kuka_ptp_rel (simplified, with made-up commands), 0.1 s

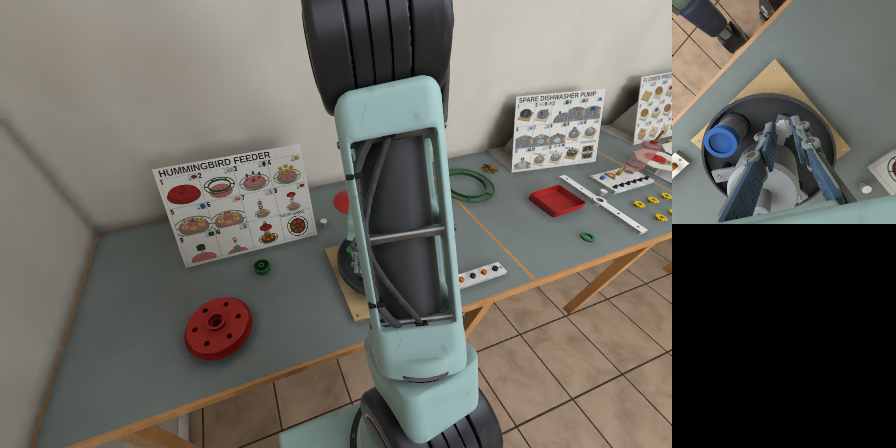R joints -8 26 -26 125 21 34 -9, 405 -99 119, 0 0 -100, 42 91 0, 23. Torso joints 439. Base. Camera -4 110 727, 67 -22 -71, -31 -95 0

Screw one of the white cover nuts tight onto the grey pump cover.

PTP_REL {A1 -2.04, A2 0.59, A3 -2.56, A4 0.12, A5 2.33, A6 0.36, A7 9.45}
GRIP(0.0)
